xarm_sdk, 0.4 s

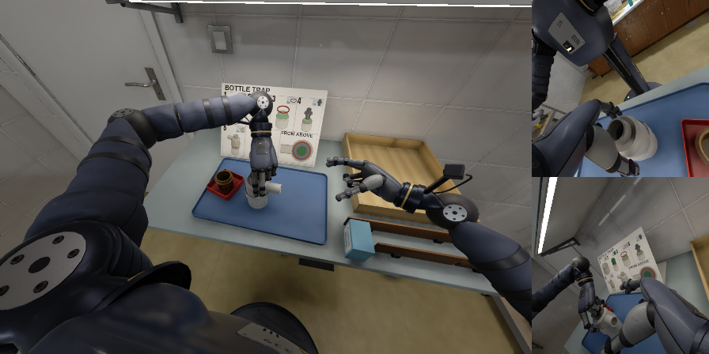R 471 19 202, -39 89 -24, 91 41 1, 96, tips 15 -12 123, 24 106 124, 6 106 125, -10 40 66, -21 40 60. L 439 231 115, 0 1 -100, 84 54 0, 87, tips 15 4 124, 24 -97 125, 6 -98 125, -10 -40 63, -22 -40 57. Camera 121 37 536, 60 31 -74, 46 -89 0
right.set_servo_cartesian([471.2, 19.4, 202.4, 177.3, -76.2, 116.7])
right.set_gripper_position(850)
right.move_thumb(15.3, -12.3, 123.0)
right.move_index(23.9, 105.6, 124.0)
right.move_middle(6.1, 105.9, 125.0)
right.move_ring(-9.8, 40.0, 66.4)
right.move_little(-21.1, 39.5, 59.6)
left.set_servo_cartesian([439.4, 230.6, 115.5, 179.7, -0.6, 122.5])
left.set_gripper_position(767)
left.move_thumb(15.3, 4.0, 124.5)
left.move_index(23.8, -97.5, 125.3)
left.move_middle(6.4, -97.8, 125.3)
left.move_ring(-9.6, -40.5, 63.1)
left.move_little(-21.9, -40.0, 57.5)

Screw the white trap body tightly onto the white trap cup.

right.set_servo_cartesian([471.0, 19.2, 202.6, 177.3, -76.2, 116.7])
right.move_thumb(15.6, -12.8, 123.0)
right.move_index(23.8, 105.6, 124.1)
right.move_middle(6.1, 106.1, 125.0)
right.move_ring(-9.8, 39.9, 66.3)
right.move_little(-21.7, 39.6, 59.1)
left.set_servo_cartesian([438.9, 230.3, 127.5, 179.7, -0.6, 122.5])
left.set_gripper_position(850)
left.move_thumb(15.2, 11.9, 123.4)
left.move_index(23.8, -103.5, 125.3)
left.move_middle(6.3, -106.6, 125.3)
left.move_ring(-9.6, -40.5, 65.9)
left.move_little(-21.3, -39.3, 59.1)
